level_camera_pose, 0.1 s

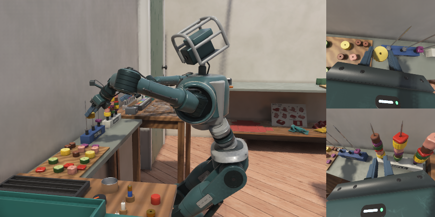R -255 314 1769, -84 50 -21, -24 1 97, 16. L -355 315 1379, -65 73 21, 31 0 95, 41. Base. Camera 1264, 0 21 98, 100 0 0
R436579692416550479476501597016 L411579595435573521531500595041 B500500500

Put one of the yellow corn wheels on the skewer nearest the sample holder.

R436578692416550479476501597016 L414573609434573519528499596040
